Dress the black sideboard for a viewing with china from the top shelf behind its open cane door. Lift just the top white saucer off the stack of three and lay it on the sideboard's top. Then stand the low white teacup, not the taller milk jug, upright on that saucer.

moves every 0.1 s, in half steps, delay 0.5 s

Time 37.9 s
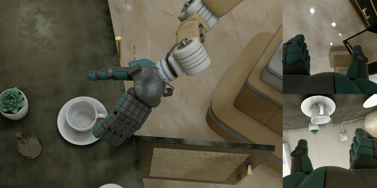C569 R481789354416545469527484405156t500404680i543593684m514593684r486593684l457593684e551813436 L619832258500600500417500556156t500597680i543407683m514407683r486407683l457407683e671790318

hold
hold
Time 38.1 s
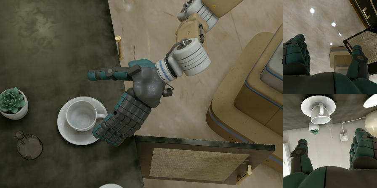C569 R480789354416545469526484405156t500404680i543593684m514593684r486593684l457593684e551813435 L619832258500600500417500556156t500597680i543407683m514407683r486407683l457407683e671790318

hold
hold
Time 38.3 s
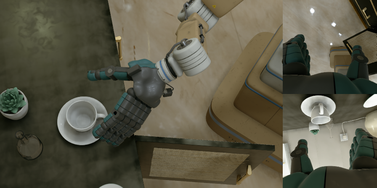C569 R480789354416545469526484405156t500404680i543594684m514594684r486594684l457594684e551813435 L619832258500600500417500556156t500597680i543407683m514407683r486407683l457407683e671790318

hold
hold
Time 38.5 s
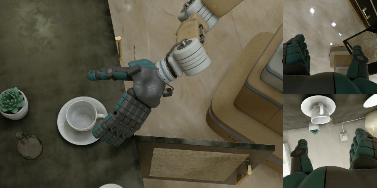C569 R480789354416545469526484405156t500404680i543594684m514594684r486594684l457594684e551813435 L619832258500600500417500556156t500597680i543407683m514407683r486407683l457407683e671790318

hold
hold
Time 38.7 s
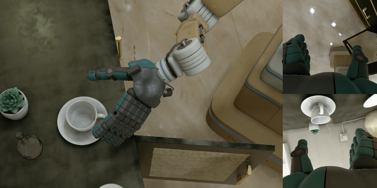C569 R480789354416545469526484405156t500404680i543594684m514594684r486594684l457594684e551813435 L619832258500600500417500556156t500597680i543407683m514407683r486407683l457407683e671790318

done
